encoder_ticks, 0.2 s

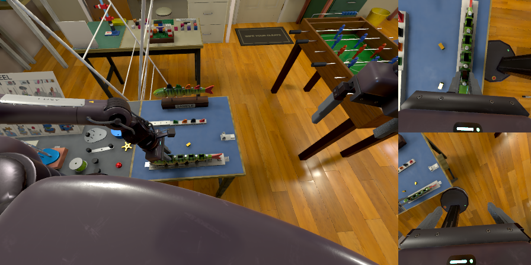R joints -17 139 44 121 -75 47 154, 386 -218 1229, 0 0 -100, 0 -100 0, 110. L joints 87 78 -122 129 -46 -14 -117, 322 221 893, 11 -28 -95, -93 -37 1, 19. Torso joints 804. Base. Head 18 59. Camera 119 21 1499, 49 16 -86, 30 -95 0
1855,3626,2548,3424,1193,2584,3800,110,3039,2939,664,3521,1528,1888,711,19,804,0,0,2048,2248,2718

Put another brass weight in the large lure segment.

1854,3626,2547,3423,1193,2584,3799,110,3063,2930,681,3509,1468,1911,708,25,804,0,0,2048,2248,2718
